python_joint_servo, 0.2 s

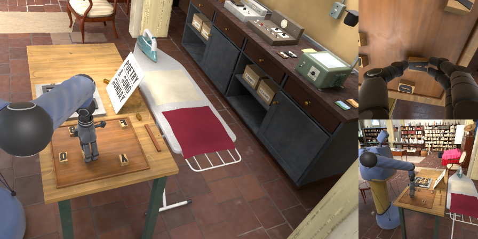R joints 114 48 -125 123 -68 4 -119, 631 -277 910, 0 1 -100, 18 -98 -1, 46, tips 0 -35 176, 15 34 178, -15 34 178. Torso joints 678. Base. Camera 506 -1172 1917, 40 65 -64, 91 -38 18
arm.servo_j([1.993, 0.835, -2.174, 2.150, -1.178, 0.077, -2.072])
arm.gripper.move(0.046)
arm.move_thumb(0.000, -0.035, 0.176)
arm.move_index(0.015, 0.034, 0.178)
arm.move_middle(-0.015, 0.034, 0.178)
torso.move(0.678)
base.move(0.000, 0.000, 0.000)

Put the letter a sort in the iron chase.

arm.servo_j([2.008, 0.817, -2.140, 2.164, -1.196, 0.113, -1.964])
arm.gripper.move(0.031)
arm.move_thumb(0.000, -0.025, 0.174)
arm.move_index(0.015, 0.027, 0.176)
arm.move_middle(-0.015, 0.026, 0.176)
